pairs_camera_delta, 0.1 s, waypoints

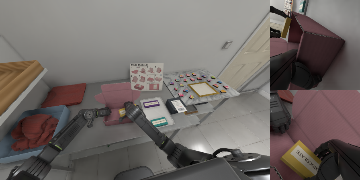R -55 149 670, 0 55 83, -38 -77 51, 53, tips 11 4 104, 18 70 105, 3 70 105, -10 70 102, -23 67 91. L -232 195 740, -15 24 96, -98 11 -18, 4, tips 13 -32 103, 16 -48 104, 4 -49 104, -10 -49 102, -24 -49 92. Base. Camera 1521, 0 -71 -71

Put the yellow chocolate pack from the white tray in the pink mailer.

R: position x=-40 y=+19 z=+33 rotation rx=-0.6 ry=+1.1 rz=+1.3 grip=-14 thumb thumb_x=+1 thumb_y=+23 thumb_z=-2 index index_x=+0 index_y=-10 index_z=-1 middle middle_x=+1 middle_y=-7 middle_z=-1 ring ring_x=+0 ring_y=-5 ring_z=-1 little little_x=+0 little_y=+0 little_z=+0 | L: position x=+1 y=+0 z=+0 rotation rx=+0.1 ry=+0.2 rz=-0.5 grip=-4 thumb thumb_x=+2 thumb_y=-26 thumb_z=-13 index index_x=+0 index_y=+12 index_z=-5 middle middle_x=+0 middle_y=+4 middle_z=-2 ring ring_x=+0 ring_y=+5 ring_z=-2 little little_x=+0 little_y=+1 little_z=+0 | base forward=+1 left=-1 turn_left=+0.0
